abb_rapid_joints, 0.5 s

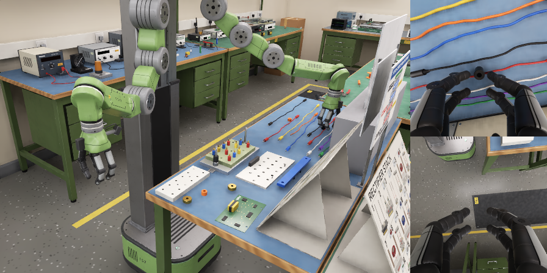R joints 70 -3 38 82 107 163 41, 222 -580 922, 0 0 -100, 100 -6 0, 29, tips 19 -23 147, 18 22 147, -18 23 147, -18 -23 147. L joints 30 48 1 36 148 102 14, 578 482 828, 0 0 -100, 25 97 0, 30, tips 18 23 146, 18 -23 147, -18 -23 147, -18 23 147. Torso joints 760. Base. Camera 978 -1106 1472, -52 74 -43, 81 59 3
T_ROB_R: MoveAbsJ [69.9,-2.5,38.1,82.3,107.0,162.7,40.7], vmax, fine, tool0;
T_ROB_R: g_MoveTo 29.4;
T_ROB_R: Set_thumb [18.7,-22.9,146.8];
T_ROB_R: Set_index [18.4,22.5,146.7];
T_ROB_R: Set_middle [-18.4,22.7,146.6];
T_ROB_R: Set_ring [-18.4,-22.8,146.5];
T_ROB_L: MoveAbsJ [29.9,47.6,0.6,36.1,148.5,101.8,13.8], vmax, fine, tool0;
T_ROB_L: g_MoveTo 29.7;
T_ROB_L: Set_thumb [18.4,22.7,146.4];
T_ROB_L: Set_index [18.4,-23.0,146.8];
T_ROB_L: Set_middle [-18.4,-23.0,146.8];
T_ROB_L: Set_ring [-18.4,22.8,146.8];
Set_torso [760.1];
Set_base [0.0,0.0,0.0];

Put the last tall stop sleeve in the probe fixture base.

T_ROB_R: g_MoveTo 29.3;
T_ROB_R: Set_thumb [18.7,-22.2,146.8];
T_ROB_R: Set_index [18.4,22.3,146.7];
T_ROB_R: Set_middle [-18.4,22.1,146.8];
T_ROB_R: Set_ring [-18.4,-22.2,146.4];
T_ROB_L: MoveAbsJ [29.9,48.6,-0.7,34.8,149.6,99.3,14.9], vmax, fine, tool0;
T_ROB_L: g_MoveTo 26.8;
T_ROB_L: Set_thumb [18.4,20.7,146.4];
T_ROB_L: Set_index [18.4,-20.0,146.8];
T_ROB_L: Set_middle [-18.4,-20.0,146.8];
T_ROB_L: Set_ring [-18.4,19.8,146.8];
Set_base [0.1,0.0,0.0];
